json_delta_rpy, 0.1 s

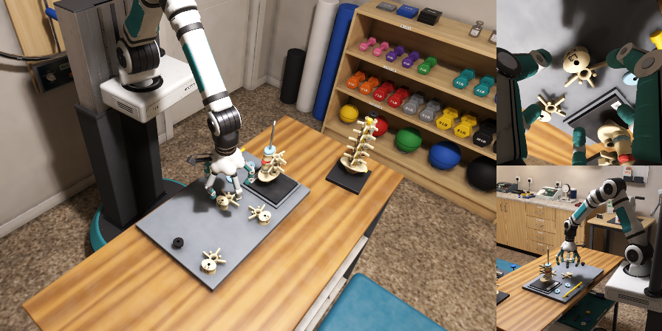R 531 -137 124, 2 11 -99, 20 97 11, 102, tips 0 -60 147, 56 -18 147, 34 47 146, -35 48 146, -55 -18 146. Base. Camera 943 -790 921, -35 65 -68, 84 54 8

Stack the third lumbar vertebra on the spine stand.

{"arm": {"position": {"x": -4.7, "y": -13.2, "z": -10.1}, "rotation": {"roll": -0.4, "pitch": 0.0, "yaw": -0.3}, "thumb": {"thumb_x": 0.0, "thumb_y": 2.2, "thumb_z": 0.0}, "index": {"index_x": -2.6, "index_y": 0.9, "index_z": 0.0}, "ring": {"ring_x": 0.9, "ring_y": -2.6, "ring_z": 0.0}}}
